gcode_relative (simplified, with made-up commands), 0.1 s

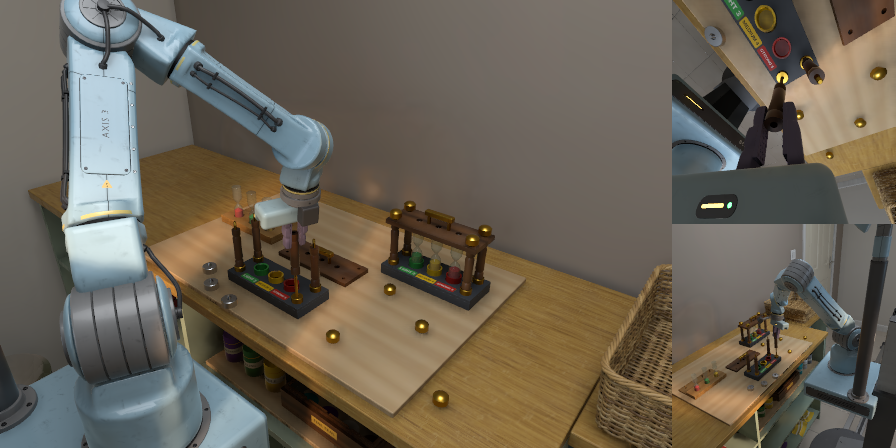R 427 68 177, 7 18 -98, 94 -34 0, 17. Base. Camera -135 -514 614, 67 59 -45, 65 -76 -1

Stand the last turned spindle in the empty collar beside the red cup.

G91 G1 X0.5 Y-0.6 Z-11.6 A0.0 B0.0 C0.0 S0.0
